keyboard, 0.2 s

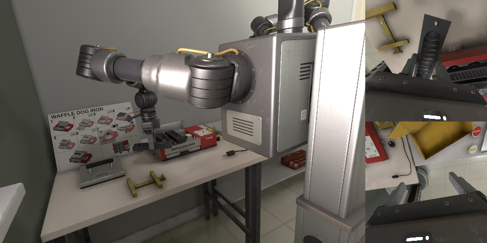R 385 140 1095, 0 100 0, 87 0 50, 110. L -168 338 853, 0 100 0, 1 0 100, 46. Base. Camera 452, -2 27 96, 100 9 0

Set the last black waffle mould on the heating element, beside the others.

L> d29 r8 w37 e14 x10
